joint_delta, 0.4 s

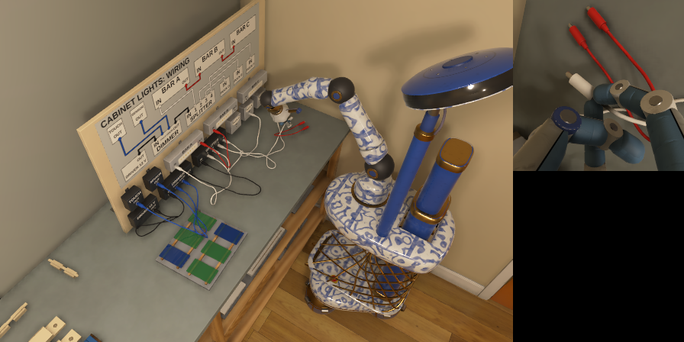R joints 6 34 12 91 -41 70 -60, 544 -112 77, -8 -54 -84, 8 83 -55, 14, tips 0 29 102, 8 -1 142, -8 -1 142. Torso joints 477. Base. Camera -148 1131 1360, 38 -54 -76, -82 -57 0

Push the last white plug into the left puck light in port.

R566437580532541432235501t500500499i484499491m515499491 B500500500
